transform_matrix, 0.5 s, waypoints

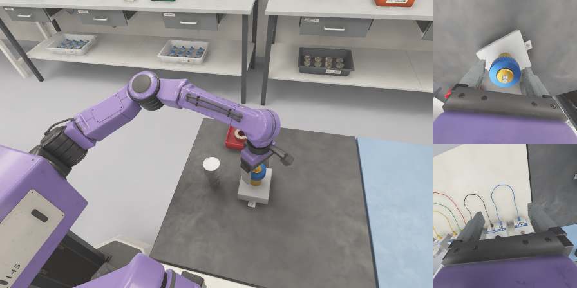R 586 -28 307, 0 0 -100, 0 100 0, 94. L 600 416 95, 0 0 -100, -52 -86 0, 80. Base. Camera 668 -23 756, -26 59 -76, 94 33 -7
right matrix: -1.000 0.000 0.000 0.586 0.000 1.000 0.000 -0.028 0.000 0.000 -1.000 0.307; gripper: 0.094
left matrix: 0.856 -0.517 0.000 0.600 -0.517 -0.856 0.000 0.416 0.000 0.000 -1.000 0.095; gripper: 0.080
base: 0.000 0.000 0.000

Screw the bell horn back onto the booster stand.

right matrix: -1.000 0.000 0.001 0.586 0.000 1.000 0.000 -0.028 -0.001 0.000 -1.000 0.307
left matrix: 1.000 -0.002 -0.002 0.586 -0.002 -1.000 -0.002 0.413 -0.002 0.002 -1.000 0.146; gripper: 0.090
